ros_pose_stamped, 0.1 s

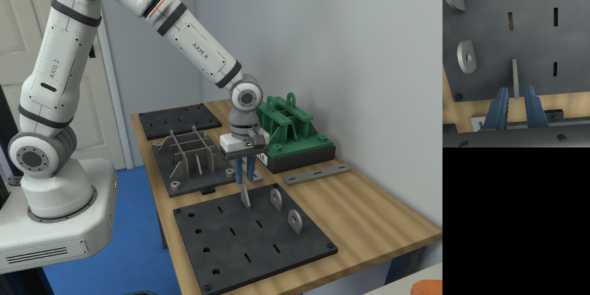R 521 -80 83, 0 0 -100, -99 -13 0, 20. Base. Camera 337 -709 527, 17 86 -48, 98 -22 -3
pose: {position: {x: 0.5206, y: -0.0800, z: 0.0830}, orientation: {x: -0.753, y: 0.658, z: 0.003, w: 0.001}}
gripper: {position: 0.0195}
base: {forward: 0.0000, left: 0.0000, turn_left: 0.000}

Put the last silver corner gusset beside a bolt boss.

pose: {position: {x: 0.5209, y: -0.0799, z: 0.0803}, orientation: {x: -0.753, y: 0.658, z: 0.002, w: 0.001}}
